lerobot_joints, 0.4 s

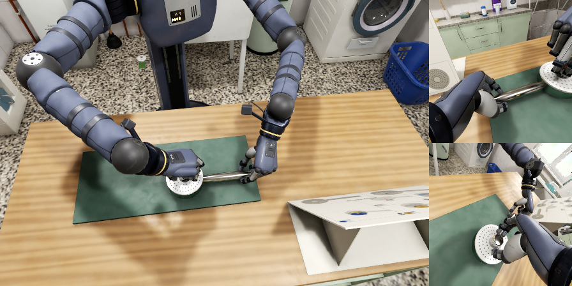R joints 93 47 -98 71 129 -70 -71, 591 -247 76, 0 0 -100, 6 100 0, 36, tips 15 21 125, 24 73 125, 6 72 126, -10 40 66, -21 40 59. L joints 68 11 -68 65 69 -49 35, 653 -90 27, -18 -46 -87, -93 36 0, 11, tips 14 -29 124, 15 -66 125, 6 -45 63, -10 -43 56, -22 -41 51. Torso joints 669. Camera 920 -353 747, -47 29 -84, 50 87 2
{"right_j1.pos": 92.9, "right_j2.pos": 47.5, "right_j3.pos": -98.4, "right_j4.pos": 70.8, "right_j5.pos": 129.0, "right_j6.pos": -70.2, "right_j7.pos": -71.4, "right_grip.pos": 37, "right_thumb_x.pos": 14.7, "right_thumb_y.pos": 21.4, "right_thumb_z.pos": 124.7, "right_index_x.pos": 23.9, "right_index_y.pos": 72.5, "right_index_z.pos": 125.0, "right_middle_x.pos": 6.5, "right_middle_y.pos": 72.0, "right_middle_z.pos": 125.5, "right_ring_x.pos": -9.6, "right_ring_y.pos": 40.4, "right_ring_z.pos": 66.0, "right_little_x.pos": -21.0, "right_little_y.pos": 39.5, "right_little_z.pos": 59.5, "left_j1.pos": 67.7, "left_j2.pos": 11.0, "left_j3.pos": -68.4, "left_j4.pos": 64.7, "left_j5.pos": 68.9, "left_j6.pos": -49.3, "left_j7.pos": 35.1, "left_grip.pos": 12, "left_thumb_x.pos": 14.4, "left_thumb_y.pos": -29.4, "left_thumb_z.pos": 124.2, "left_index_x.pos": 15.0, "left_index_y.pos": -65.9, "left_index_z.pos": 125.1, "left_middle_x.pos": 6.4, "left_middle_y.pos": -45.4, "left_middle_z.pos": 62.7, "left_ring_x.pos": -10.4, "left_ring_y.pos": -43.2, "left_ring_z.pos": 55.7, "left_little_x.pos": -21.8, "left_little_y.pos": -41.4, "left_little_z.pos": 51.3, "t1.pos": 668.8}

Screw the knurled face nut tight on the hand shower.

{"right_j1.pos": 91.7, "right_j2.pos": 29.1, "right_j3.pos": -98.9, "right_j4.pos": 43.5, "right_j5.pos": 129.1, "right_j6.pos": -103.4, "right_j7.pos": -117.2, "right_grip.pos": 37, "right_thumb_x.pos": 14.7, "right_thumb_y.pos": 20.7, "right_thumb_z.pos": 124.7, "right_index_x.pos": 23.9, "right_index_y.pos": 72.5, "right_index_z.pos": 125.0, "right_middle_x.pos": 6.5, "right_middle_y.pos": 72.0, "right_middle_z.pos": 125.5, "right_ring_x.pos": -9.6, "right_ring_y.pos": 40.4, "right_ring_z.pos": 66.0, "right_little_x.pos": -20.8, "right_little_y.pos": 39.5, "right_little_z.pos": 59.6, "left_j1.pos": 67.8, "left_j2.pos": 11.1, "left_j3.pos": -68.4, "left_j4.pos": 64.9, "left_j5.pos": 68.9, "left_j6.pos": -49.4, "left_j7.pos": 35.2, "left_grip.pos": 0, "left_thumb_x.pos": 15.5, "left_thumb_y.pos": -43.5, "left_thumb_z.pos": 120.2, "left_index_x.pos": 17.1, "left_index_y.pos": -51.0, "left_index_z.pos": 120.4, "left_middle_x.pos": 6.5, "left_middle_y.pos": -44.7, "left_middle_z.pos": 63.5, "left_ring_x.pos": -10.2, "left_ring_y.pos": -42.7, "left_ring_z.pos": 55.6, "left_little_x.pos": -21.1, "left_little_y.pos": -40.5, "left_little_z.pos": 52.0, "t1.pos": 667.4}
